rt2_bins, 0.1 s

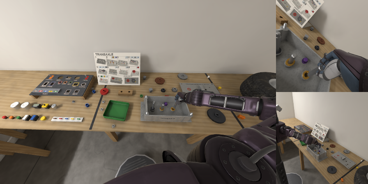R 361 -405 142, 1 0 -100, 93 -37 1, 9, tips 12 28 105, 20 51 105, 5 48 105, -9 35 48, -18 35 43. Base. Head -20 50. Camera 122 -30 671, 60 -22 -77, -34 -94 0

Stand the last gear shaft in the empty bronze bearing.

0 129 128 127 128 128 128 255 128 128 128 128 128 128 128 128 128 128 128 128 128 128 128 128 128 128 128 128
